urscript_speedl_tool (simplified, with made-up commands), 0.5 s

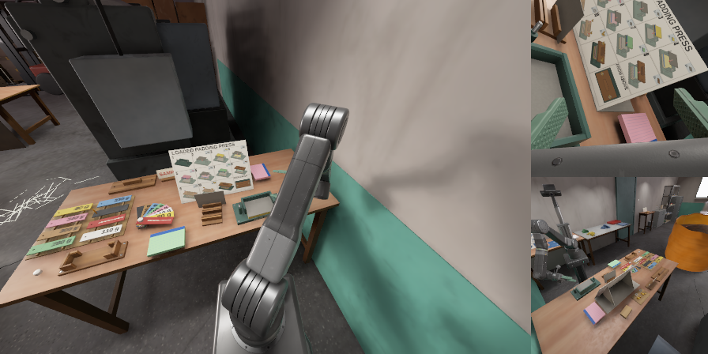R 45 586 652, -85 23 47, 10 -80 59, 110. Base. Camera 763, 0 64 77, 100 0 0

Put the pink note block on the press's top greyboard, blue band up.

speedl(in_tool([-0.127, 0.134, 0.065, -0.20, -0.63, 0.90]), a=5)
rq_move(0)
set_base([0.000, 0.000, 0.000])
